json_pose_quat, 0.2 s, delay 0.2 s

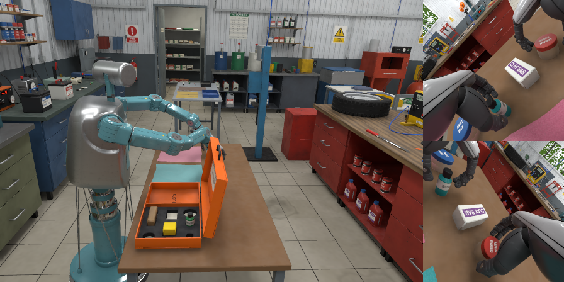R 671 14 839, 0 0 -100, 97 25 0, 60, tips 15 9 125, 21 84 126, 4 84 125. L 674 190 846, 0 0 -100, -96 27 0, 42, tips 15 -19 124, 21 -75 125, 4 -76 125. Base. Camera 104 -1586 1580, 30 89 -34, 95 -31 3
{"right": {"position": [0.671, 0.014, 0.839], "rotation": [0.002, 0.612, 0.791, 0.000], "gripper": 0.060, "thumb": [0.015, 0.009, 0.125], "index": [0.021, 0.084, 0.126], "middle": [0.004, 0.084, 0.125]}, "left": {"position": [0.674, 0.190, 0.846], "rotation": [0.000, -0.603, 0.797, 0.001], "gripper": 0.042, "thumb": [0.015, -0.019, 0.124], "index": [0.021, -0.075, 0.125], "middle": [0.004, -0.076, 0.125]}, "base": [0.000, 0.000, 0.000]}

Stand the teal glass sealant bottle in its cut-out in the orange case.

{"right": {"gripper": 0.045, "thumb": [0.015, 0.017, 0.125], "index": [0.021, 0.076, 0.126], "middle": [0.004, 0.075, 0.125]}, "left": {"position": [0.674, 0.190, 0.847], "gripper": 0.028, "thumb": [0.015, -0.025, 0.124], "index": [0.021, -0.068, 0.125], "middle": [0.004, -0.067, 0.125]}}
